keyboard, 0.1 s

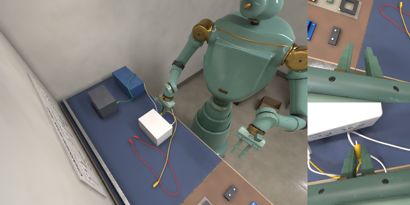R 31 918 664, -23 96 -18, -63 0 78, 10. L 367 763 302, -47 76 -44, -69 0 72, 24. Base. Camera 1778, -3 77 63, 100 3 0

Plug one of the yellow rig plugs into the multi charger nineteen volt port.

R> a1 f1 x10
